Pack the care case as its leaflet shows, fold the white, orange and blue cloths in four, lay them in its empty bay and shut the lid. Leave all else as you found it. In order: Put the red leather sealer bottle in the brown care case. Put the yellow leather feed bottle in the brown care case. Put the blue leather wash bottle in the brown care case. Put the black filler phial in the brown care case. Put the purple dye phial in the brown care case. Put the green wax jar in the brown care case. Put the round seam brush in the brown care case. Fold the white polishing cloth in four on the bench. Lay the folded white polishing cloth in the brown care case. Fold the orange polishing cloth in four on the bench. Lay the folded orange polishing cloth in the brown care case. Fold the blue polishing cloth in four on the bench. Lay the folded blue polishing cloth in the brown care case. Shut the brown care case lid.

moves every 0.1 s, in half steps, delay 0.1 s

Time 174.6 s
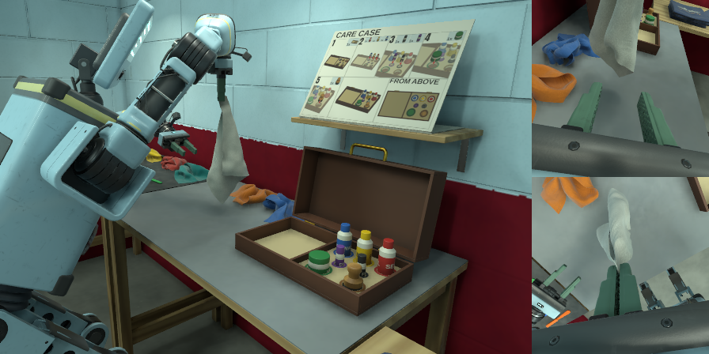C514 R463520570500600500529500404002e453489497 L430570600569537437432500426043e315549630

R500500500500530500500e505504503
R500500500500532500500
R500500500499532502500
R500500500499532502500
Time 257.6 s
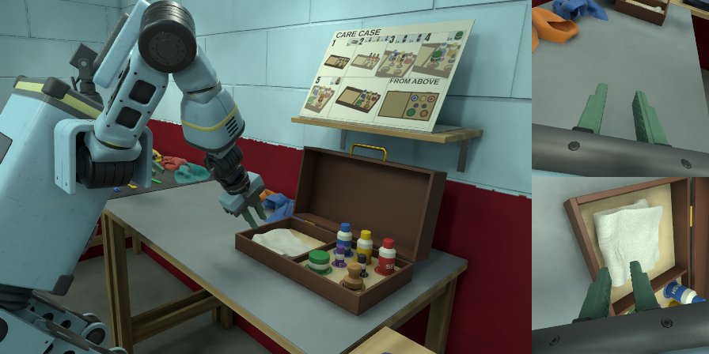C514 R497593486539585536563447557024e456483427 L398592607576537446442500419031e284550619

R496488498
hold
hold
hold
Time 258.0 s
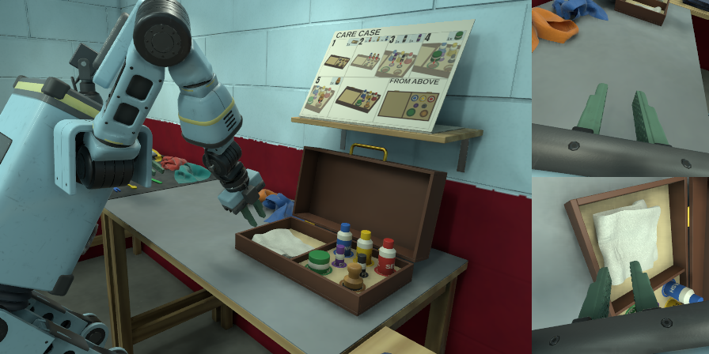C514 R497591486539585536563447557024e454481428 L398592607576537446442500419031e284550619

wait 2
B500500491
B500500475
B500500461
B500500458
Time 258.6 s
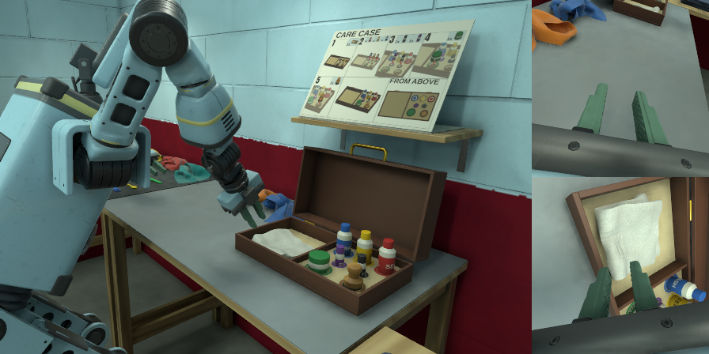C514 R497591479541585534566447554024e450481421 L403592605573537443438500421031e292550623

B500500468
B500500485
hold
hold
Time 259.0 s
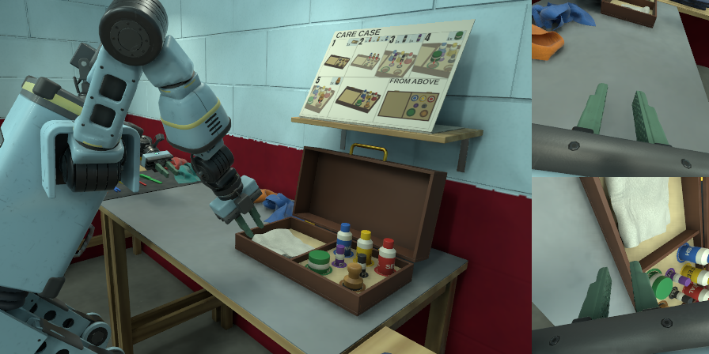C514 R495591468543585531570447549024e446481416 L412592601568537437432500426031e301550627

hold
hold
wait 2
R502500501502502501500
R502498501506504501500
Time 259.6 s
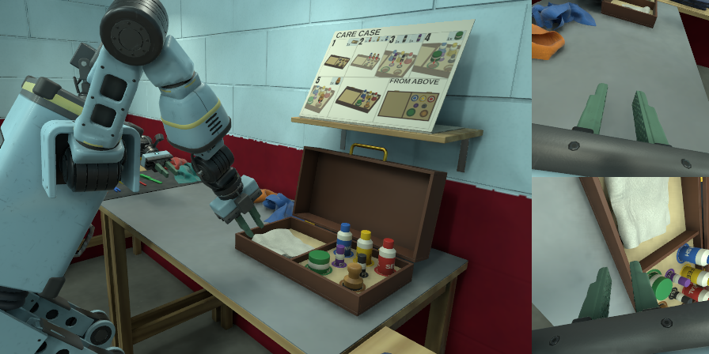C514 R496591469543585531570447549024e446481416 L412592601568537437432500426031e300550627

R504498500508506502500
R506498501512508503500e500518467
R508496502514510502500
R507496503518510504500e500532449
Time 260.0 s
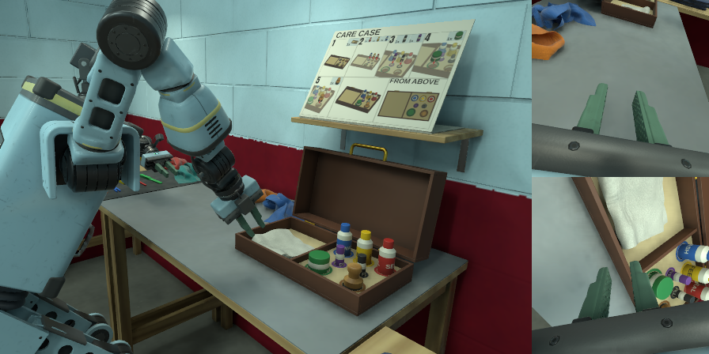C514 R497591469543583535573445541024e446485409 L412592601568537437432500426031e300551627

R508498506522512506500e502540445
R508500511524514509500e503548442
R507500512526514510500e504554440
R505500518528512511500e506562441
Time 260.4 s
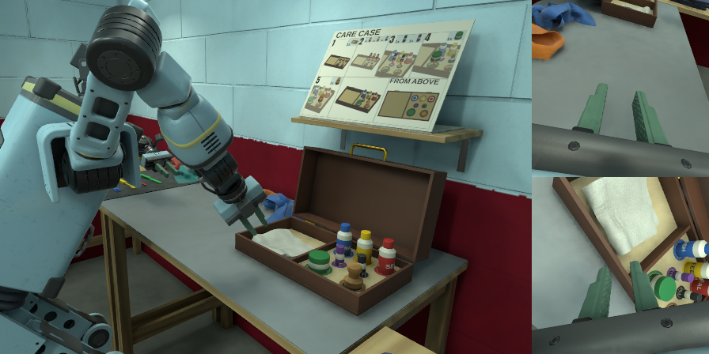C514 R498591471542579544579444525024e447495397 L412592601568537437432500426031e300551627

R504502524530512512500e510572443
R502502532533510515500e512580446
R499502539534508516500e514586451
R495500548533506518500e520594458
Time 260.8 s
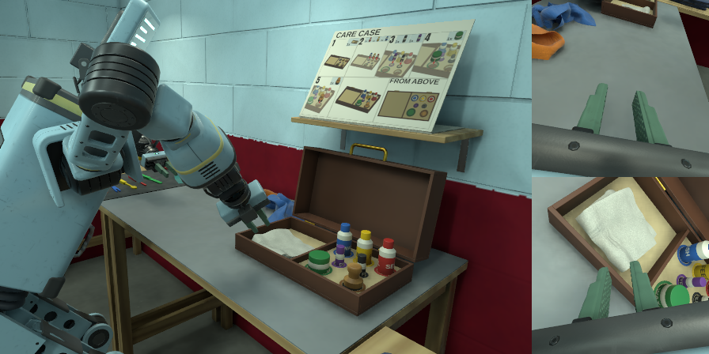C514 R499591477538572558586450505024e449511386 L412591601568537437432500426031e300551627

R490498557533502518500e524598469
R487496565534500521500e527598480
R483492572534496521500e531600490
R479486576534494521500e535598506
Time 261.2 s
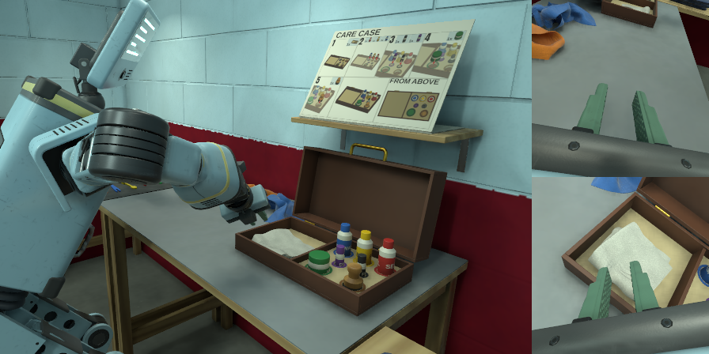C514 R496590490529560574593464493024e455533381 L412592601568537437432500426031e300550627

R472482582532490522500e537594511
R468476582530488521500
R462472584529484518500
R459468582527482517500e540572541
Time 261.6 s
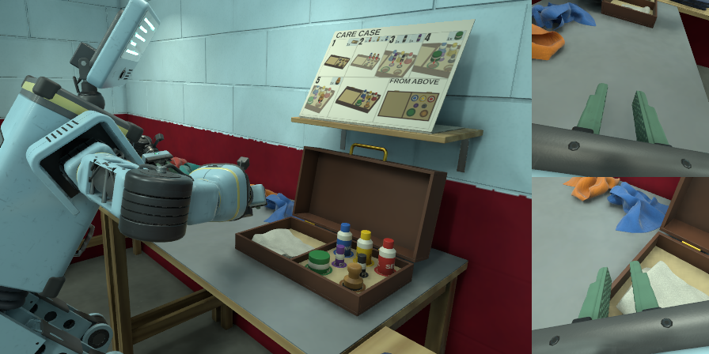C514 R490586507514545588598481494024e463552386 L412592601568537437432500426031e300550627

R457464581525482517500e540566546
R453462575522482515500e538558551
R451462570520480514500e535548552
R453462562517480510500e532534549
